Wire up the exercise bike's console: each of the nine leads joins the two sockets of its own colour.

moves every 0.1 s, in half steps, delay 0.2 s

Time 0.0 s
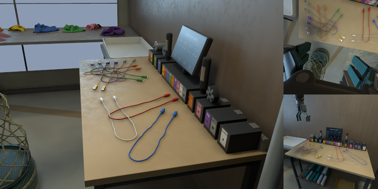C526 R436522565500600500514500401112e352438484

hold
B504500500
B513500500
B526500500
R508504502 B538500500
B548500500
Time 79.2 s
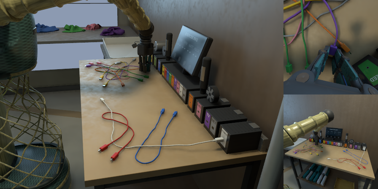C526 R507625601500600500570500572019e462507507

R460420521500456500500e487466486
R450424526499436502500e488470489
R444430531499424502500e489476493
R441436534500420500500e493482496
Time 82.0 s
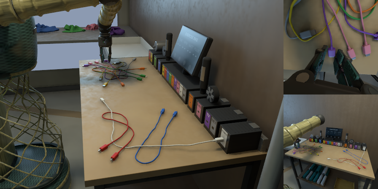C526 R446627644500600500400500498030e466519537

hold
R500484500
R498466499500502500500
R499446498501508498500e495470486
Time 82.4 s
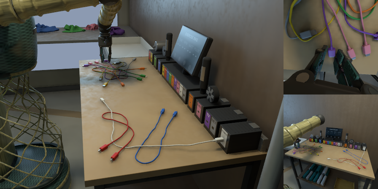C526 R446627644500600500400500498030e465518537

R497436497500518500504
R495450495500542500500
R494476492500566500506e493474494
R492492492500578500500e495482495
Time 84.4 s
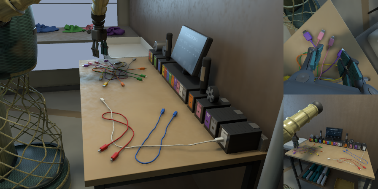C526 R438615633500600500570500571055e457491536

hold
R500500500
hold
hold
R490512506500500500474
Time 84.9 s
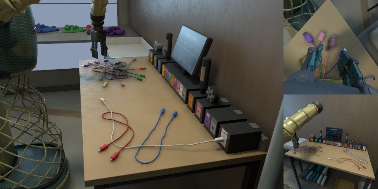C526 R438616633500600500571500571055e457491536

R483524510500500500473
R485538511e508524525
R490546508
R495540503
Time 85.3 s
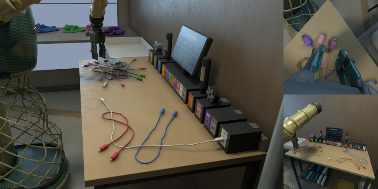C526 R435621634500600500571500571028e458493540

R498526499
R498512499
hold
R500500500
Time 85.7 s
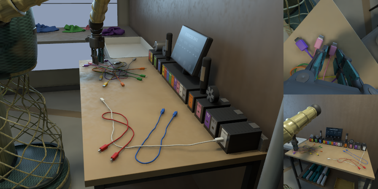C526 R435627634500600500571500571028e459497543

R500500500500502500472
hold
R500500500500500500500
hold
hold
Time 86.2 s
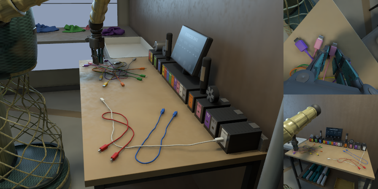C526 R435627634500600500571500570016e459497543

hold
R502486499
R507468496e497486479
R519442490500506500500e494472459
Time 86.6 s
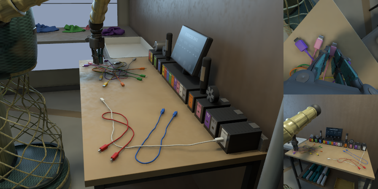C526 R435625634500600500571500570016e458496543

R530424481499514502500e489460448
R547418469499538502500e483450438
R559428464500562500500e479450439
R561444462500578500500e478454449
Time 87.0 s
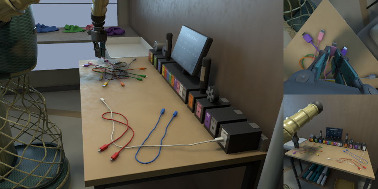C526 R441612630500600500580500560016e456488532

R559460466498582499500e479460461
R556472467498582499500e480464472
R554482467498584499500e481468478
R554486467500584500500e481468485
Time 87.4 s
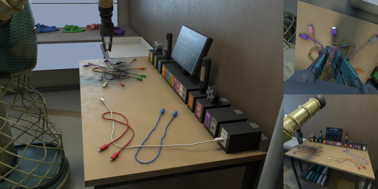C526 R456601622500600500600500496016e452479522

R552492466500584500500e482472489
R554494468498584499500e483474494
R554500468498582499500e486478498
R554504467500582500500e487478503
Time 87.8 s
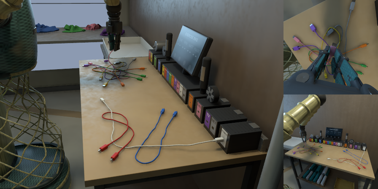C526 R466600615500600500583500444016e448473519

R554508467500584500500e488482505
R557514465498584499500e491486510
R561520462499584498500e495492513
R564534459499582498500e500500515
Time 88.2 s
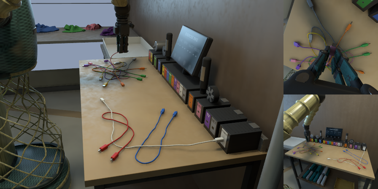C526 R478602607499600500533500406016e446470520

R567546457500578500500e510514519
R569562458500560500500e521530516
R563574463501538498500e528544511
R547576471501518498500e529548509
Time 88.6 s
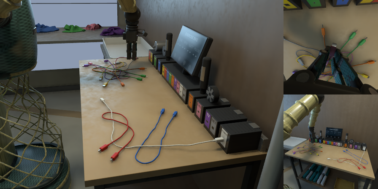C526 R494613597499600500475500403016e448473523

R530566481e525544508
R515546491e518532509
R505528495498498499511e511518507
R502512499
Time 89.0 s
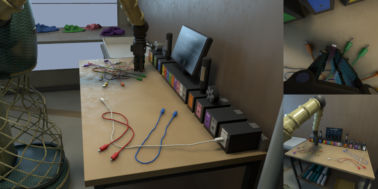C526 R500626594500600500470500404016e453482524

hold
hold
hold
hold
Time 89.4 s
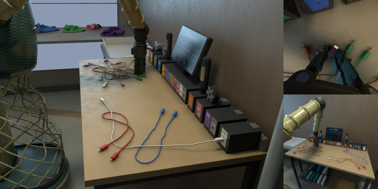C526 R500627593500600500471500404027e454483525

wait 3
R498482499
R498462499
R497442503501492498500
R494434507501480498503e483472471
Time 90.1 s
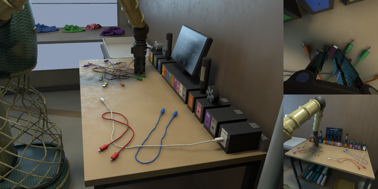C526 R500623593500600500471500404027e453481524

R486450513500454500500
R480474522499430502504
R475492526499418502500e510522476
R474496528500414500500e512526476
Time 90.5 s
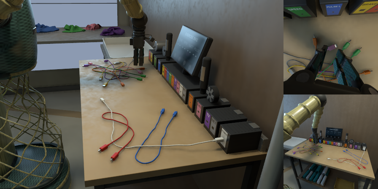C526 R497613596500600500503500400032e451478519

R473496526500412500500e513526481
R473496526500414500505e512526485
R474498528500414500500e512526487
R474498528500414500500e511526488
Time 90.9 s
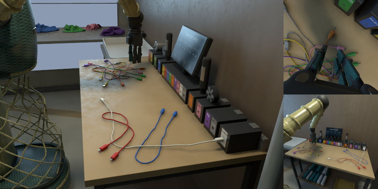C526 R491612603501600500569499428037e453483514

R475496526502414501500e511524490
R473494526500414500504e510522492
R472496528500412500500e511524497
R474496528500412500500e511524499
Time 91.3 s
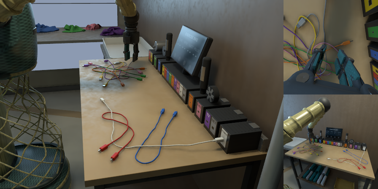C526 R486611608501600500597499477041e456488513

R475496526499414502503e511524499
R473496526499414502505e510524501
R474496528502414501500e510522503
R472498528500414500500e509522504
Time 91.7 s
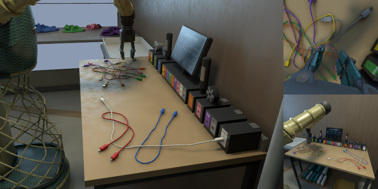C526 R480610614500600500591500541046e458493513

R472496528500414500500e509522506
R472496528500412500505e509522506
R475496526500412500500e508518508
R475496526500414500500e508518508
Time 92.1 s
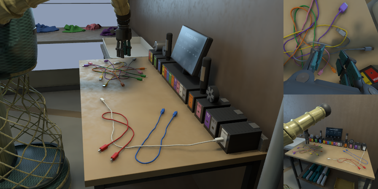C526 R474610620500600500547500588051e460498514

R474496528502414501500e508520510
R472498528500414500504e509524513
R472502528500414500500
R472512530500420500500
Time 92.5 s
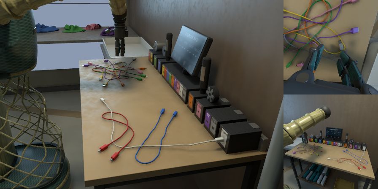C526 R469609626500600500484500599055e462503517

R473526526500444500500e509526523
R478536521500468500500
R489530512
R497514505
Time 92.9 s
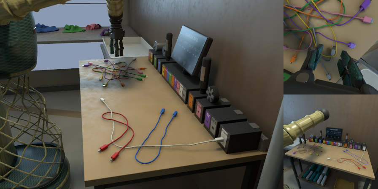C526 R463614631500600500444500583055e463508522

R498502501502500501500
hold
R500500500500500500500
hold
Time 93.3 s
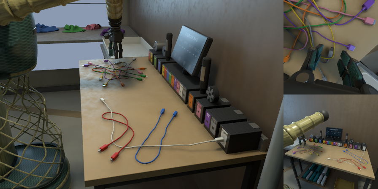C526 R463616632500600501442500582055e464509523

hold
hold
R498510499500502500471
R494524498500504500469
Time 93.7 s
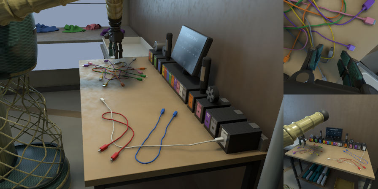C526 R463616632500600500442500582055e464509523

R492538498500504500500e507524506
R492544498
R496536499500502500500
R500520500
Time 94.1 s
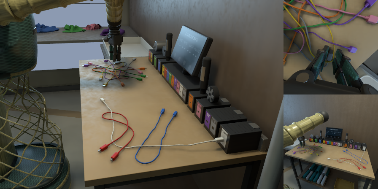C526 R461624631500600500444500583024e465513524

R500508500
hold
hold
R499500502500500500476
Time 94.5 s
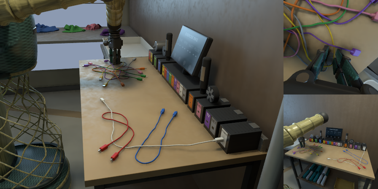C526 R462626631500600500445500583024e465514525

hold
hold
hold
hold
hold
